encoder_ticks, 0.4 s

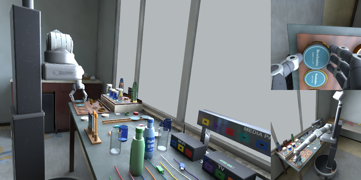R joints -82 74 -35 77 36 51 31, 387 544 42, 3 -1 -100, 97 -23 3, 76, tips 0 -48 176, 30 44 178, 0 50 178, -30 44 178. Torso joints 877. Base. Camera -201 -937 421, 66 73 -15, 75 -66 8
1119,2889,1650,2925,2456,2632,2397,76,0,-48,176,30,44,178,0,50,178,-30,44,178,877,0,0,2048

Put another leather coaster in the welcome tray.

1123,2898,1653,2918,2458,2628,2398,61,0,-47,176,30,43,178,0,48,178,-30,43,178,877,0,0,2048
